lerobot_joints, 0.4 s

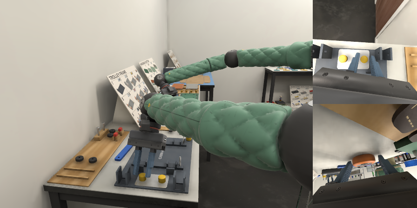R joints 83 54 -98 71 -46 101 -120, 788 -439 819, -54 54 -64, -71 -71 0, 77. L joints 86 45 -96 101 63 -105 -44, 807 317 835, 9 52 -85, 99 -17 0, 31. Torso joints 579. Base. Camera 645 860 1218, 19 -94 -29, -98 -19 -3
{"right_j1.pos": 83.3, "right_j2.pos": 53.7, "right_j3.pos": -98.0, "right_j4.pos": 70.6, "right_j5.pos": -45.9, "right_j6.pos": 100.8, "right_j7.pos": -119.5, "right_grip.pos": 70, "left_j1.pos": 85.8, "left_j2.pos": 45.3, "left_j3.pos": -96.1, "left_j4.pos": 101.4, "left_j5.pos": 62.7, "left_j6.pos": -104.8, "left_j7.pos": -44.5, "left_grip.pos": 28, "t1.pos": 578.8, "forward.pos": 0.0, "left.pos": 0.0, "turn_left.pos": 0.0}

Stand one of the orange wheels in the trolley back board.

{"right_j1.pos": 83.3, "right_j2.pos": 53.7, "right_j3.pos": -98.0, "right_j4.pos": 70.6, "right_j5.pos": -46.1, "right_j6.pos": 100.7, "right_j7.pos": -119.3, "right_grip.pos": 49, "left_j1.pos": 85.9, "left_j2.pos": 45.3, "left_j3.pos": -96.1, "left_j4.pos": 101.4, "left_j5.pos": 62.8, "left_j6.pos": -104.9, "left_j7.pos": -44.5, "left_grip.pos": 28, "t1.pos": 578.8, "forward.pos": 0.0, "left.pos": 0.0, "turn_left.pos": 0.0}
